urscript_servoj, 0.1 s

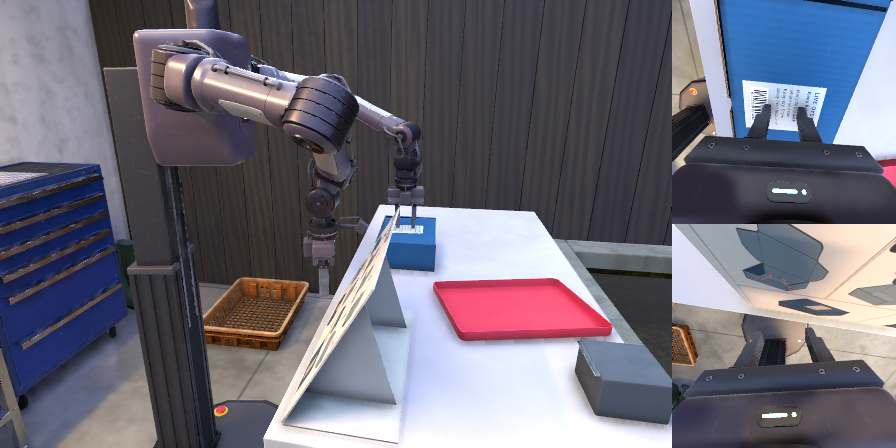R joints 79 34 -117 117 -61 -22 -12, 312 -106 890, -1 3 -100, 3 -100 -3, 60. L joints 82 41 -110 70 -63 2 21, 554 300 901, 2 0 -100, 98 -18 2, 37. Torso joints 851. Base. Camera 366 -1028 1342, -3 95 -31, 100 2 -2
servoj([1.3860, 0.5902, -2.0501, 2.0472, -1.0724, -0.3883, -0.2151]) # right
rq_move(116) # right
servoj([1.4317, 0.7076, -1.9248, 1.2138, -1.0930, 0.0370, 0.3621]) # left
rq_move(170) # left
set_torso([0.851])
set_base([0.000, 0.000, 0.0000])

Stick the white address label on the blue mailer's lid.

servoj([1.3862, 0.5903, -2.0502, 2.0484, -1.0727, -0.3891, -0.2143]) # right
servoj([1.4308, 0.7079, -1.9249, 1.2130, -1.0919, 0.0366, 0.3618]) # left
rq_move(130) # left
set_base([0.000, 0.000, 0.0004])
